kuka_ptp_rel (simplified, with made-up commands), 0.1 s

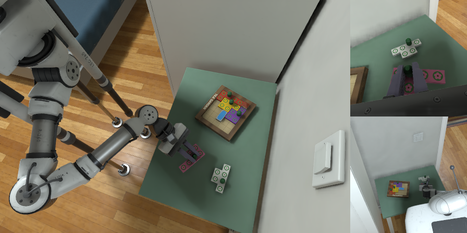R joints 69 84 -111 140 -163 80 92, 704 -19 866, 78 -13 -61, -16 -99 1, 16. Torso joints 636. Camera 810 -165 1577, -30 33 -90, 89 44 -13

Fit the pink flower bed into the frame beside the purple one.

PTP_REL {A1 -4.40, A2 -0.79, A3 1.15, A4 -1.87, A5 1.26, A6 5.69, A7 3.43}
GRIP(0.4)
